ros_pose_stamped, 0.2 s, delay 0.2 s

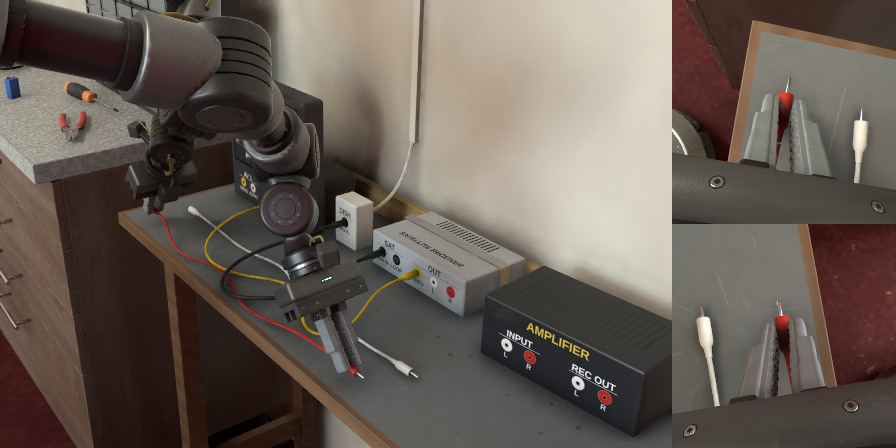R 557 -161 37, 27 -54 -80, -90 -44 0, 10. L 310 393 37, -22 56 -80, 93 37 1, 10. Camera 368 -1046 656, 17 89 -42, 98 -19 0
right_pose: {position: {x: 0.5568, y: -0.1613, z: 0.0367}, orientation: {x: 0.805, y: -0.502, z: 0.270, w: 0.167}}
right_gripper: {position: 0.0104}
left_pose: {position: {x: 0.3102, y: 0.3934, z: 0.0365}, orientation: {x: -0.530, y: -0.788, z: -0.179, w: 0.259}}
left_gripper: {position: 0.0105}

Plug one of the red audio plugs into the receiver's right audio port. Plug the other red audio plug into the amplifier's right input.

right_pose: {position: {x: 0.5814, y: -0.1705, z: 0.1172}, orientation: {x: 0.867, y: -0.384, z: 0.286, w: 0.136}}
right_gripper: {position: 0.0004}
left_pose: {position: {x: 0.3641, y: 0.3277, z: 0.1169}, orientation: {x: -0.617, y: -0.719, z: -0.238, w: 0.213}}
left_gripper: {position: 0.0004}
